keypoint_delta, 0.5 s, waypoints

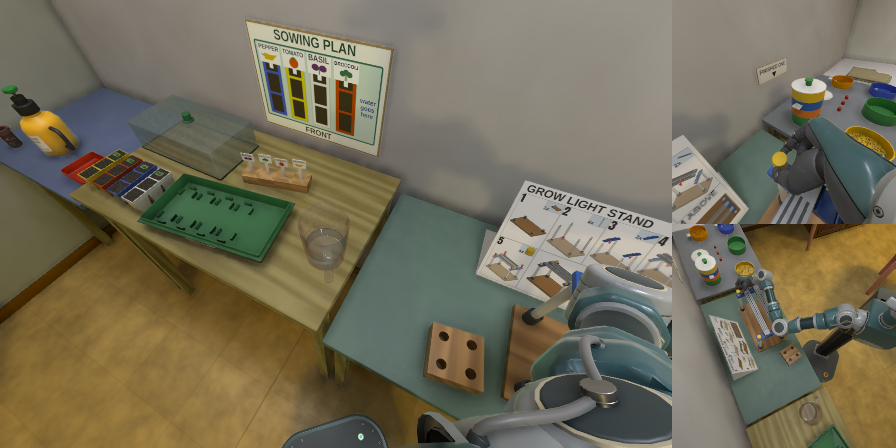R 777 467 95, 10 79 61, 99 -2 -13, 8, tips 15 31 124, 15 64 125, 7 45 63, -10 43 56, -22 42 50. Base. Head -15 52. Camera 737, 0 79 61, 100 0 0

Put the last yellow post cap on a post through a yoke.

R500520501509499499493500502t501517494i503482494m500500500r500500500l501499501 B500500500
